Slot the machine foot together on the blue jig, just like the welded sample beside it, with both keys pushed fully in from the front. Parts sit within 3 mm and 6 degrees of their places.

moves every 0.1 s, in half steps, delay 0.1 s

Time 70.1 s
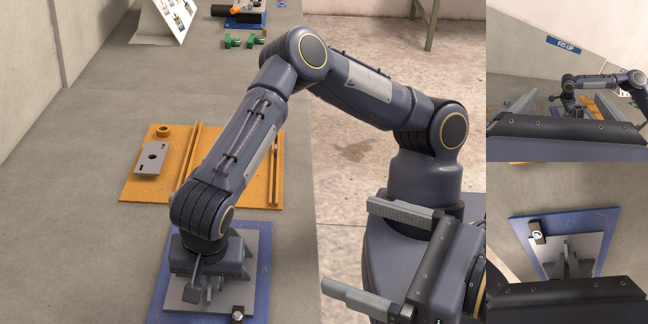C533 R490673429502594534400499508005e524591473 L530602374417507555551474582110e620556393

R499504503
R503504501
R503504503
R503504501
R503502501
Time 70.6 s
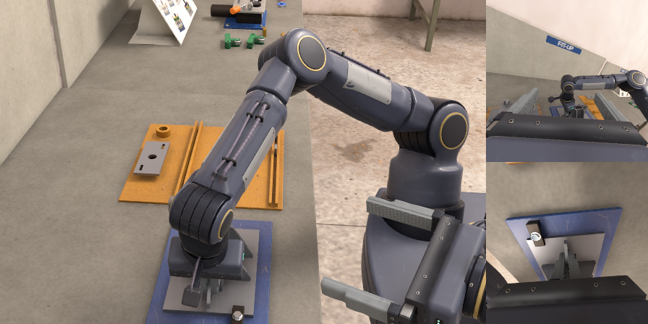C533 R489675429502594534400499508005e523591473 L530602374417507555551474582110e620556393

hold
hold
R503502501500500500510
hold
hold
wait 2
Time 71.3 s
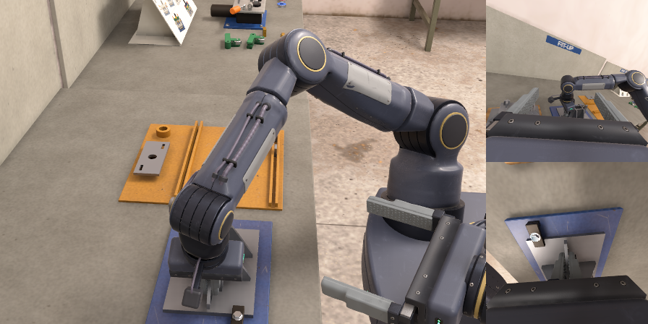C533 R490675429502594534400499508015e523592472 L530602374417507555551474582110e620556393

hold
R501482497
R501458488
R501428488500500500505
R503404501502500499500e518468505
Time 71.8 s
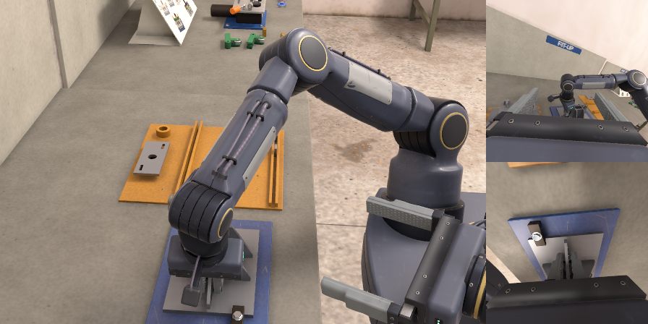C533 R489670427502594534400499508015e525589471 L530602374417507555551474582110e620556393

R502400528504500498511e518462525
R498412558504500500500e517458543
R493438585504500500516e515458561
R489466604504500500500e511464572
R488488611505500497506e510474575
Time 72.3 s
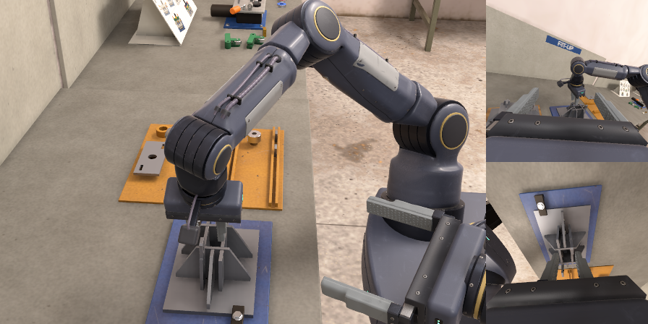C533 R488649440503593537400499508031e529579484 L530602374417507555551474582110e620555393

R486496617e513478576
R487498614504500500505e516480572
R485500615504500500500e516484568
R479506611504500500505e512492560
R471512613504500500500
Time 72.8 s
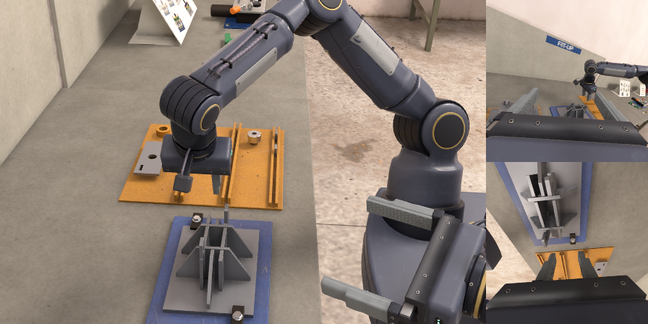C533 R484648467503591540400500508042e532574500 L530602374417507555551474582110e620555393

R464518607504500500506
R457524603504500500500
R456528600504500500505
R455528598504500500500e485526534
R452530601506500499505e483532534
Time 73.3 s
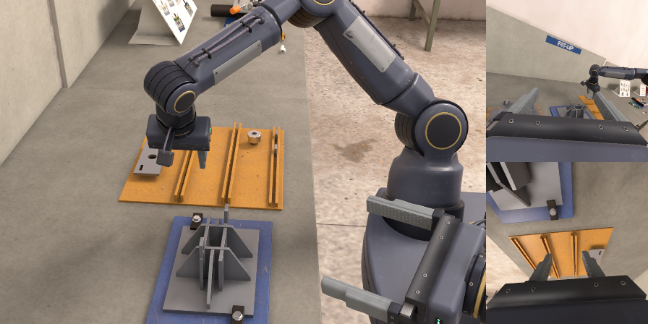C533 R474654494504590544400500508058e533576511 L530602374417507555551474582110e620556393

R451530600
R453530599504500500506
R453528599504500500500
R454528596505498502505
R453530599505498502500
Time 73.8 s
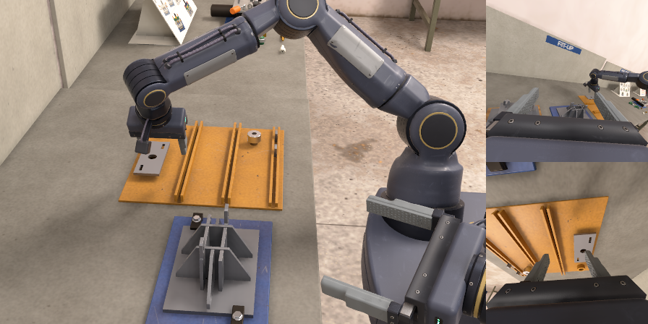C533 R461662521505588547400501508069e528585519 L530602374417507555551474582110e620556393

R462532584
R475536556503500501500e481542516
R488528526
R495514509
hold
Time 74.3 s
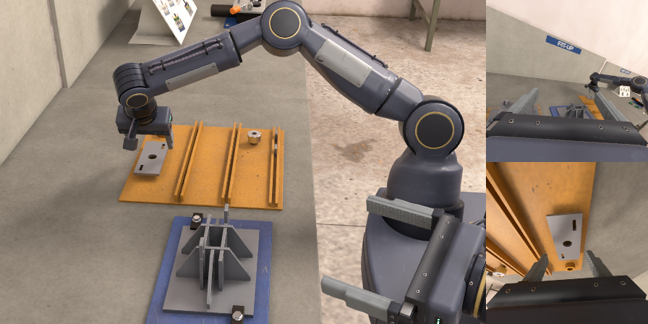C533 R452671539504587550400501508074e523595523 L530602374417507555551474582110e620556393

hold
hold
hold
R501498497
hold
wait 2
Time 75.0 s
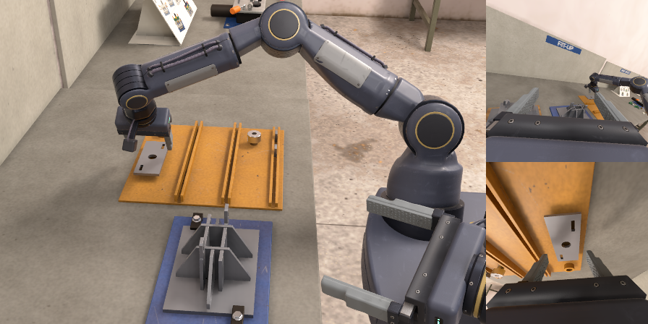C533 R452671539504587550400500508074e523596523 L530602374417507555551474582110e620556393

R502522499
R501542497
R504544498
R502530499
R503516501
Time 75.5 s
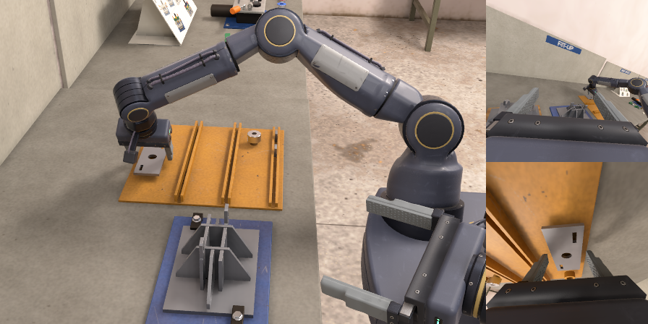C533 R452679539504587550400500508074e521599523 L530602374417507555551474582110e620556393

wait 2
R502498499500500500460
R502498499500500500460
R502498499500500500460
hold
R503498501500500500460
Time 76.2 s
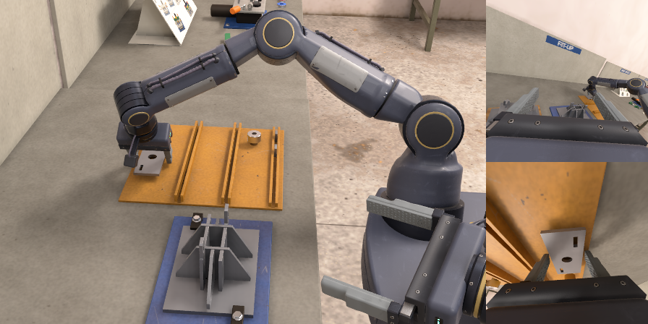C533 R452680539504587550400500508062e521600523 L530602374417507555551474582110e620556393

R503498501500500500460
R503496501500500500490
R502482499500498500490
R503464497501496502490
R501456493501486502500
R501456488500476500500
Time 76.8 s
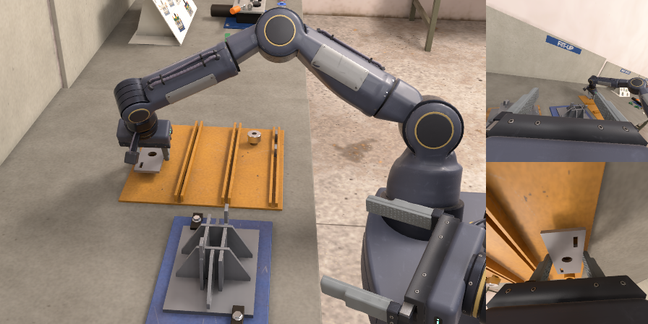C533 R452677539503587550400500506058e522597523 L530602374417507555551474582110e620556393

R502458486500470500500
R504458485500468500500e527466516
R504460485500468500500
R503462488500470500500
R503466488500474500500
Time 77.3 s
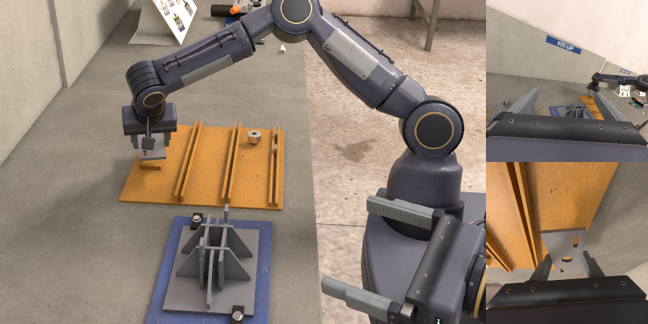C533 R452667535490587549402500480058e529588526 L530602374417507555551474582110e620556393

R502472490500480500500
R502484495500490500500
hold
hold
hold
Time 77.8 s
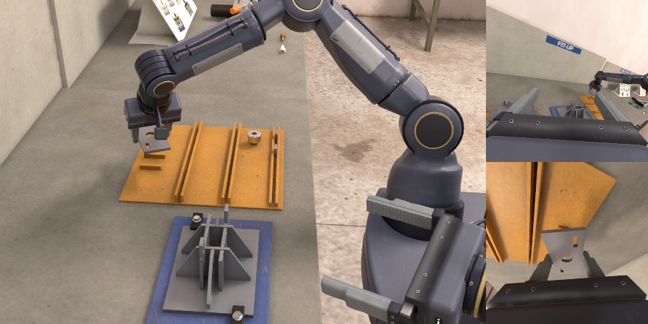C533 R452662533483587547406500466058e532584527 L530602374417507555551474582110e620556393

R510494489500488500500
R518490476500476500500
R525486469501468502500
R527486463500464500500
R528486461500462500500
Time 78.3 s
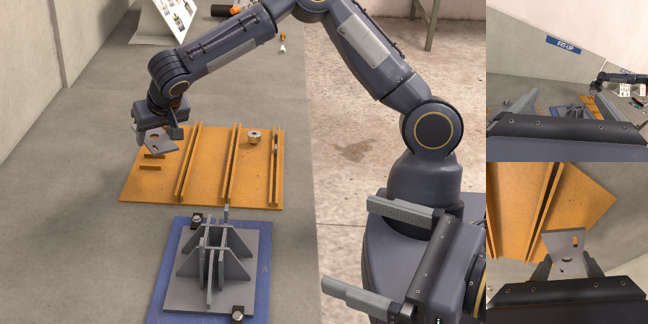C533 R456661528474586543413500450058e537579528 L530602374417507555551474582110e620556393

R528486461500462500500
R529486462500462500500
R529486462500464500500
R528486461500462500500e533482514
R526486461500462500500
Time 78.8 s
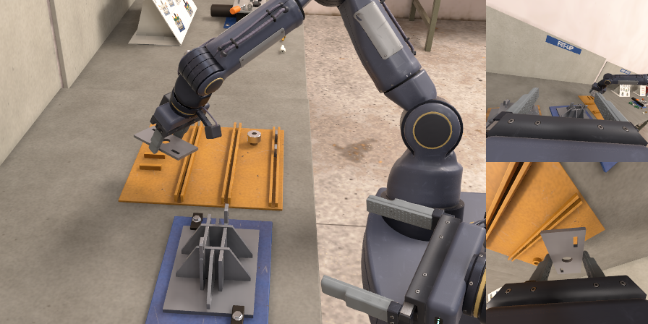C533 R463658518461586532436500423058e547572531 L530602374417507555551474582110e620556393

R527486463500464500500
R530486460500462500500
R530484460500462500500
R531484462500462500500
R531486462500462500500
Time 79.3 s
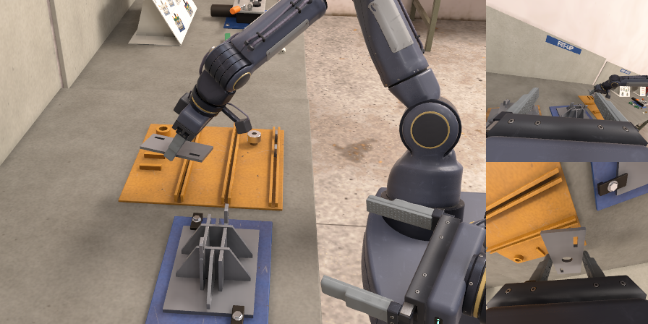C533 R470655508453587517466500406058e555568534 L530602374417507555551474582110e620556393

R530488460500464500500
R530486460500462500500
R530486460500462500500
R533486461500462500500
R533486461500464500500e522498514
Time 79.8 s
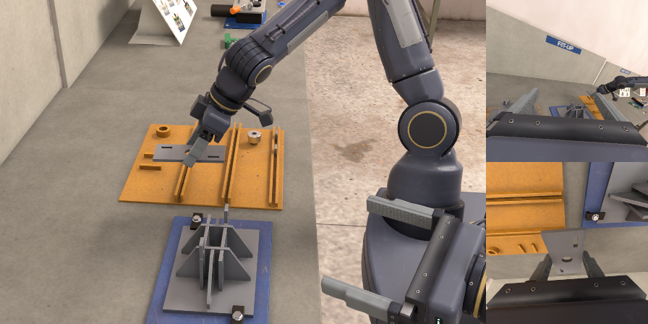C533 R477652497450587500501500400058e563565535 L530602374417507555551474582110e620556393

R532486459500462500500e520502515
R531488462500462500500
R530488460500462500500
R528488461500464500500
R525488460500464500500
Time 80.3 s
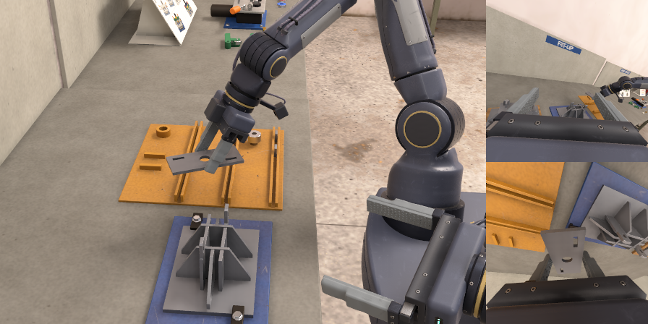C533 R486649486454587482538500407058e569565539 L530602374417507555551474582110e620556393

R522490457498462501500
R518494454498460501500
R515496456500462500500
R511496453500464500500
R506496451500462500500e459536521
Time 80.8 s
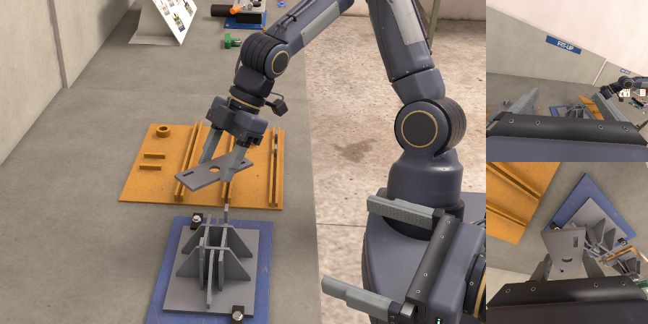C533 R490648475462587468565500424058e567568543 L530602374417507555551474582110e620556393

R504500452500462500500
R502502453500462500500
R503500450498462501500
R503500450498462501500
R502500451499464503500
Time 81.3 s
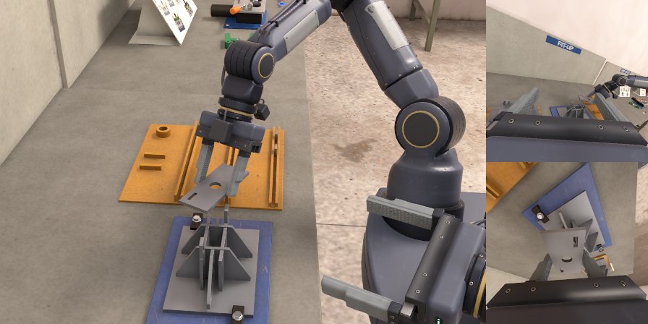C533 R491649461477587456589500454058e551580546 L530602374417507555551474582110e620556393

R502500453501464502500
R504500452500462500500
R504500452500462500500
R501506460498468501500
R503510468498474501500e458538486
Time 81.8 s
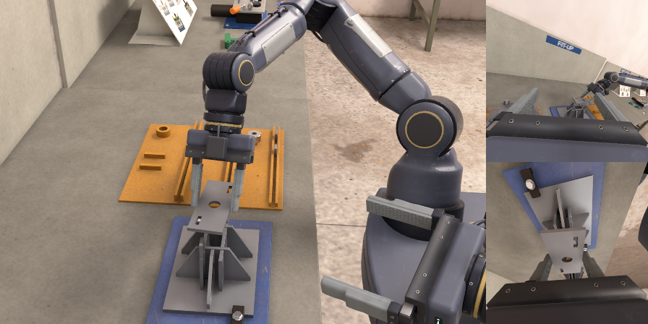C533 R491650450491587451599500483058e540588543 L530602374417507555551474582110e620556393

R503514483498486501500
R502514495
R503508501500500500500
R503500501
hold
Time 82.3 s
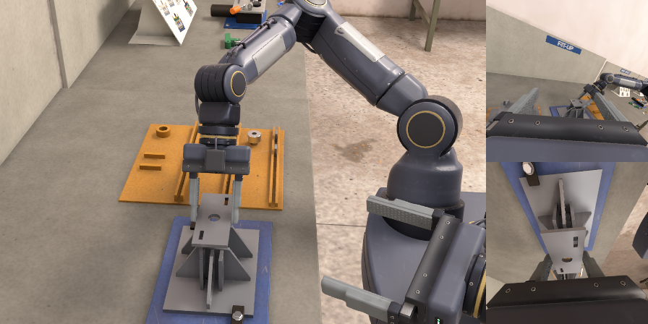C533 R491654447496587450600500492058e535594542 L530602374417507555551474582110e620555393

hold
R503498501
R503502501
R503504501
R502506499
R502506499
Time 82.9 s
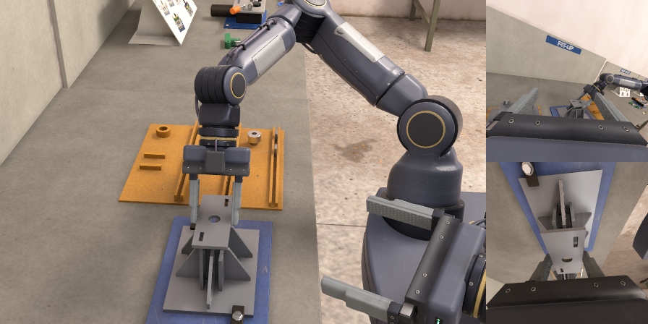C533 R491655447496587450600500492058e534594542 L530602374417507555551474582110e620555393

R503504501
R503502501
hold
hold
hold
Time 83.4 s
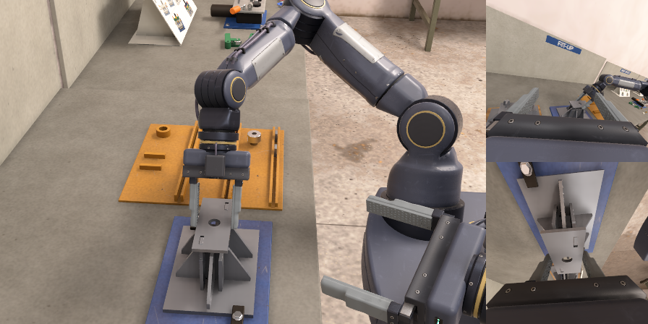C533 R491656446496587450600500492058e534594542 L530602374417507555551474582110e620555393

R503508501
R503518501
R503522501
R503520501
R503516501
R502512499501500502510
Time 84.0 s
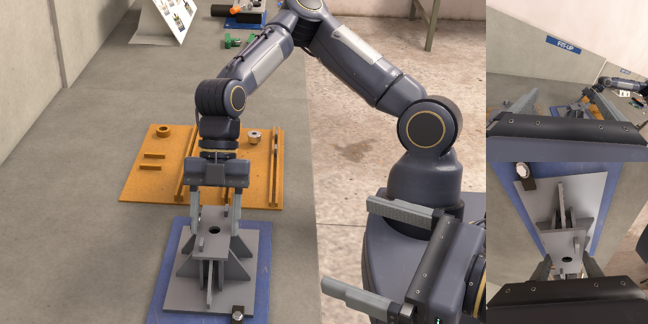C533 R491661446496587450600500492058e533596542 L530602374417507555551474582110e620555393

R502504499
hold
hold
hold
R503500501500500500500
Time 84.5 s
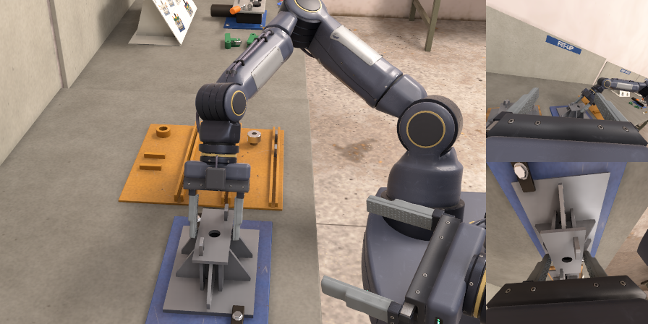C533 R491662446496587450600501492068e533596542 L530602374417507555551474582110e620555393

R503494501
R503472507
R501448517502498499500
R501448539507490501500
R499460560512482501497e519494518
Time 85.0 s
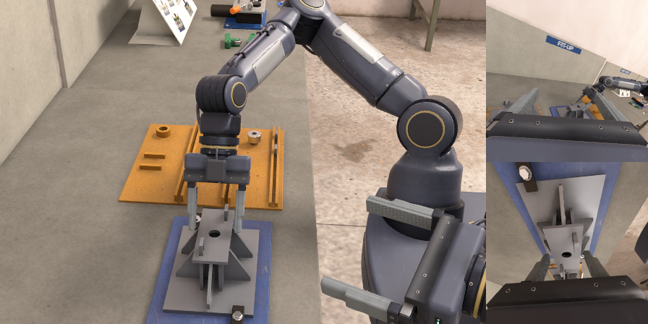C533 R491657448496587451600500493068e535594542 L530602374417507555551474582110e620555393

R497480574516474501500e513504518
R495494584521470502500e509506514
R498502587523468503500
R503504587523468503500
R508506584521468508500
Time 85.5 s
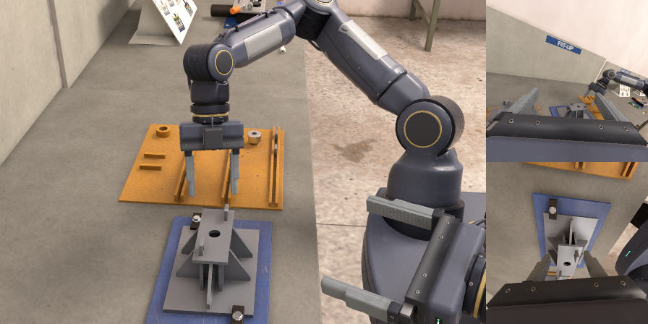C533 R490652470505594467598501519065e540593548 L530602374417507555551474582110e620555393

R511510581517468514500
R516510583516468517497e547492535
R521510583515470517500e553492537
R522510580515470517500e556490536
R524510579516470519495e559490532
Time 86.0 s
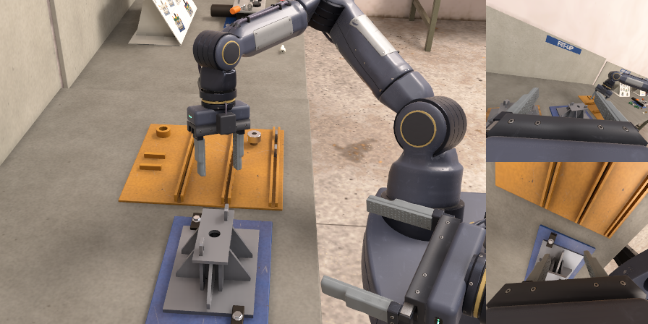C533 R493655490501598481590508544065e549591554 L530602374417507555551474582110e620556393

R524512581517468518500
R522510580516470517500
R521510578515470517500
R522510580515468517500e574498527
R523510582515468517500e576502527
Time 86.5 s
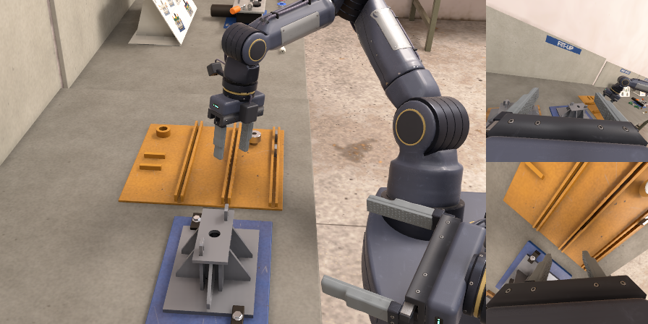C533 R499658513486599494570514571060e570589564 L530602374417507555551474582110e620555393

R520510581517470518496e577504524
R521510578517470518500
R522510580515468517495
R522508580515470517500
R520508577515470517500
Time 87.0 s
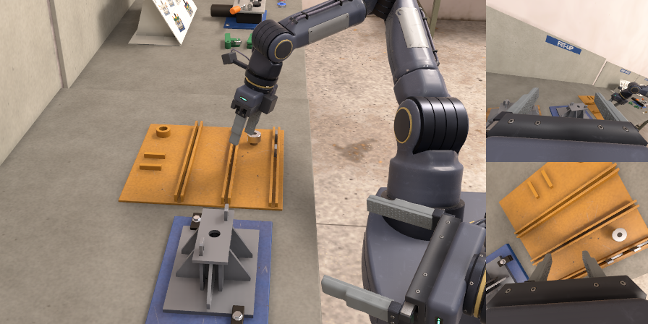C533 R504661534471596501544512589055e592591569 L530602374417507555551474582110e620555393

R520508577516470517500e580536516
R520508577516470517500e579544514
R520510577516470519500
R519510575515470517500
R514518553510478513497
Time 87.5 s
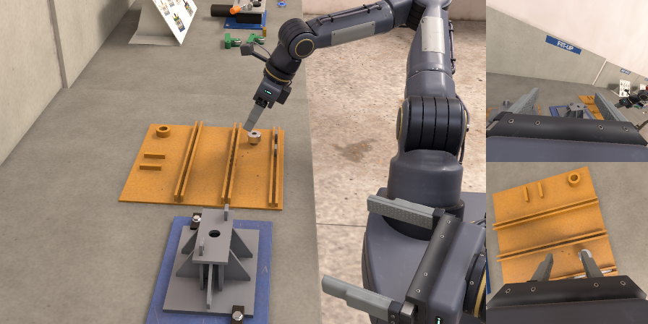C533 R509663553457590504519505598055e609600572 L530602374417507555551474582110e620556393

R508526532508488507500
R503520512503494503500
hold
hold
hold
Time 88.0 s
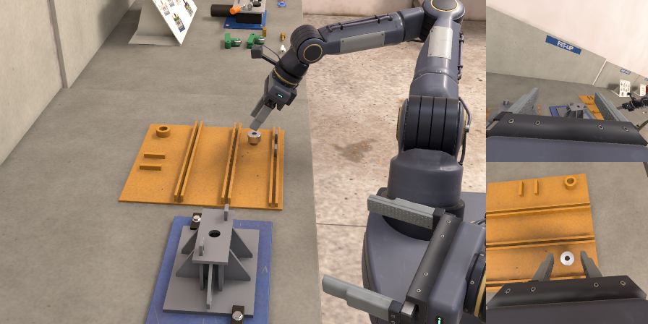C533 R511668561450587503507500600052e616607573 L530602374417507555551474582110e620556393

hold
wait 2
R502516499
R502532499
R501536497501502502500
R499532498e499520507
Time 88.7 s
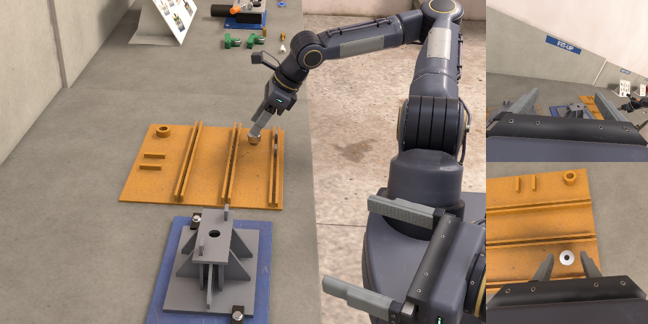C533 R511672561450587504508500600052e616608573 L530602374417507555551474582110e620556393

R501526497
R501520497
hold
hold
hold
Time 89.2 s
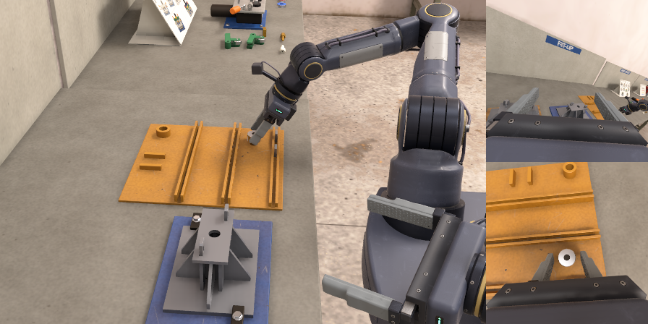C533 R511677561450586504508500600052e615611574 L530602374417507555551474582110e620555393

R500500500500500500460
R500500500500500500460
R500500500500500500460
hold
R501498497
R501498497500500500461
